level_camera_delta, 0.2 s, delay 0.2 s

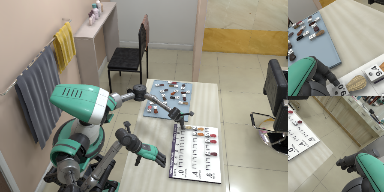R 5 1020 838, 1 100 1, 99 -1 10, 96, tips 15 -12 123, 21 106 124, 4 106 125, -13 107 122, -28 104 102. L 233 1321 1390, 21 98 -5, -18 -2 -98, 12, tips 15 -27 124, 16 -63 126, 6 -45 62, -10 -43 55, -22 -42 50. Base. Camera 2191, -1 61 79, 100 2 0

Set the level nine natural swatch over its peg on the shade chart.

R500500500t500500500 L501504502500500500488t501487496i502513496m500500500r500501500l501500500 B500500500
